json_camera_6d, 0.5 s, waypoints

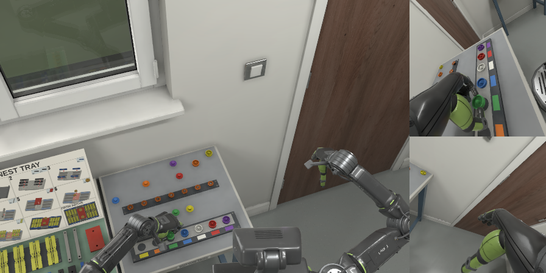R 410 122 1650, 0 62 78, -8 -78 62, 96, tips 15 -12 123, 21 106 124, 4 106 125, -13 107 122, -28 104 102. L -126 370 1722, 2 61 80, -76 52 -38, 16, tips 17 -21 107, 18 -62 108, 7 -44 67, -10 -42 59, -22 -41 54. Base. Camera 2406, 0 -62 -78
{"right": {"position": [0.410, 0.122, 1.650], "rotation": [-0.997, 0.059, -0.052, -0.078, -0.780, 0.621], "gripper": 0.096, "thumb": [0.015, -0.012, 0.123], "index": [0.021, 0.106, 0.124], "middle": [0.004, 0.106, 0.125], "ring": [-0.013, 0.107, 0.122], "little": [-0.028, 0.104, 0.102]}, "left": {"position": [-0.126, 0.370, 1.722], "rotation": [0.645, 0.601, -0.472, -0.764, 0.522, -0.380], "gripper": 0.016, "thumb": [0.017, -0.021, 0.107], "index": [0.018, -0.062, 0.108], "middle": [0.007, -0.044, 0.067], "ring": [-0.010, -0.042, 0.059], "little": [-0.022, -0.041, 0.054]}, "base": [0.000, 0.000, 0.000]}

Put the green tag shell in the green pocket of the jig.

{"right": {"position": [0.410, 0.122, 1.650], "rotation": [-0.997, 0.059, -0.051, -0.078, -0.780, 0.621], "gripper": 0.096, "thumb": [0.015, -0.012, 0.123], "index": [0.021, 0.106, 0.124], "middle": [0.004, 0.106, 0.125], "ring": [-0.013, 0.107, 0.122], "little": [-0.028, 0.104, 0.102]}, "left": {"position": [-0.128, 0.377, 1.727], "rotation": [0.643, 0.599, -0.477, -0.766, 0.516, -0.384], "gripper": 0.014, "thumb": [0.017, -0.023, 0.106], "index": [0.019, -0.058, 0.107], "middle": [0.007, -0.044, 0.067], "ring": [-0.010, -0.041, 0.060], "little": [-0.021, -0.040, 0.054]}, "base": [0.000, 0.000, 0.000]}
